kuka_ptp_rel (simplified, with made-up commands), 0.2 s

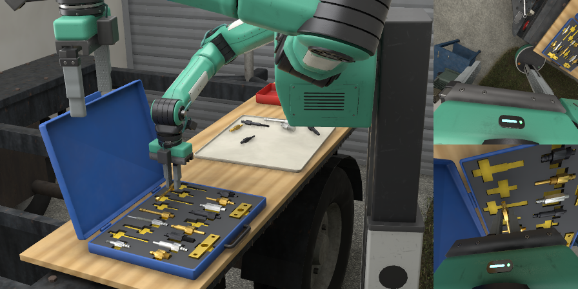R joints 60 39 -95 112 -121 78 6, 446 -143 76, -1 -1 -100, -95 32 0, 15. L joints 24 111 -7 107 114 -102 13, 389 560 550, 0 0 -100, 0 -100 0, 110. Torso joints 862. Base. Camera 64 1437 827, 15 -92 -37, -99 -15 -4

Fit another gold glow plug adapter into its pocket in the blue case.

R: PTP_REL {A1 1.27, A2 -2.93, A3 -0.82, A4 -2.17, A5 0.93, A6 -0.07, A7 -7.27}
R: GRIP(0.0)
